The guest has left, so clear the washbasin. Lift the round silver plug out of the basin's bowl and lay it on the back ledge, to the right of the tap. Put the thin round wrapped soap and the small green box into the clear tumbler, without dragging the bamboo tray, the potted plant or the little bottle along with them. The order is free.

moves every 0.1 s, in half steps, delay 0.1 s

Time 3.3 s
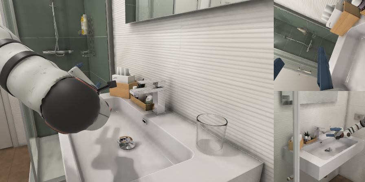C516 R466544430505494600557582502068e479527314

R534510476506528570475
R540510473509532573500
R541512470511534574500
R540514468513534574500
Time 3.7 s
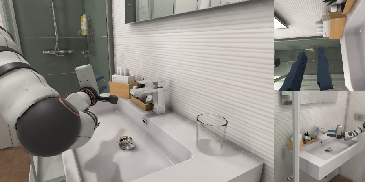C516 R473546425526497597514599499031e473532310

R542516466517536572500
R545520464519540572500
R545522463520542569500
R543524463522542569500
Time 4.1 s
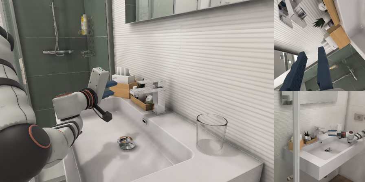C516 R483550417549508587459590514031e461540305

R542526466522544569500
R540530468521546567500
R535538472518546568500
R531544478511546568500
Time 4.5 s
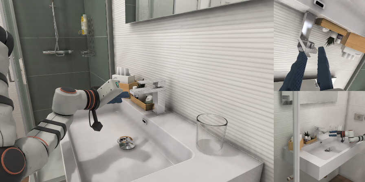C516 R493557409567530568428549550031e450549307

R522552483501546569500
R508560485492542572500
R486566483479534572500
R471566482469526569500
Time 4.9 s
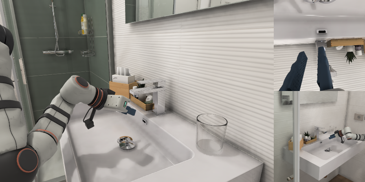C516 R497567405563560549431514571031e454552315

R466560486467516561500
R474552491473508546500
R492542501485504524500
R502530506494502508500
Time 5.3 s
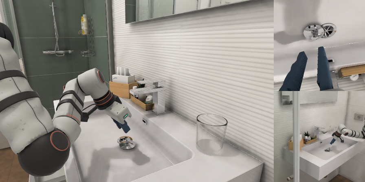C516 R491581402534590527438500579031e464550323

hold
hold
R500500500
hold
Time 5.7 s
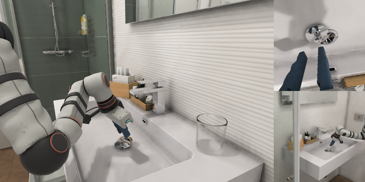C516 R491585403531592524439499579031e461553326

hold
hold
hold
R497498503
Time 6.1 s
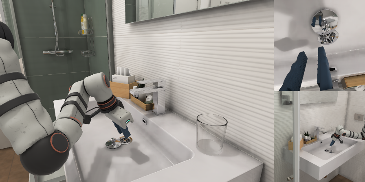C516 R491585403531592524439500579031e461553326

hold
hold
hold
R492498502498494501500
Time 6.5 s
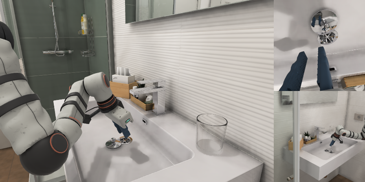C516 R491585403531592524439500579031e461553326

R486498502498488501500
R478500503498482501500
R470500503497476503500
R465500503495472504500
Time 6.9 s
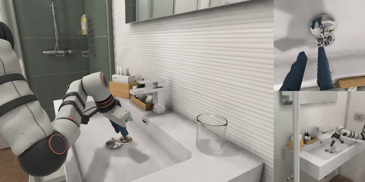C516 R487585403526593526429500571031e460553326

R463500501495470504500
R465502503497472503500
R472504505497476503500
R482514508497484503500
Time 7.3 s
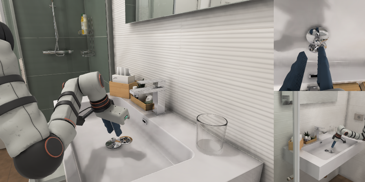C516 R481585404519594528417500556031e459554325

R490526509498492501500
R497530509500496500500
R501528508
R501526504
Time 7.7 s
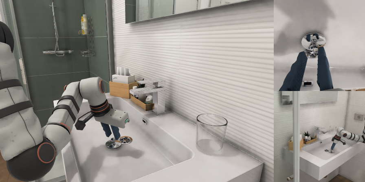C516 R479591405516595528414500550031e453558328

R499522504
R499514503
hold
hold
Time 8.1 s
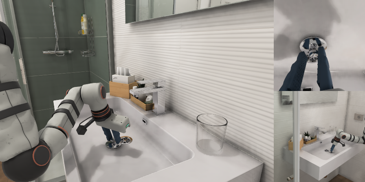C516 R480595406516595528414500550031e449560329

hold
R498498501500500500479
hold
R498500501
hold
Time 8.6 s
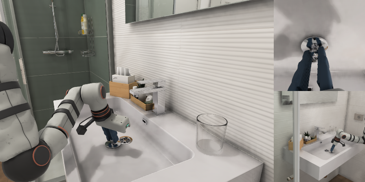C516 R480595406516595528414500550018e449560329

hold
hold
R498484501
R500466500
R513452496496506499500
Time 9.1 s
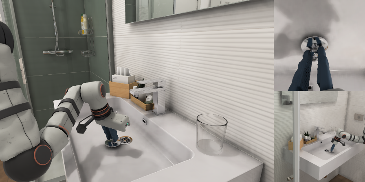C516 R480592406516595528414500551018e450559329

R527444493491512499500
R546444487485518499500
R563450480480524498500
R570456477480528496500
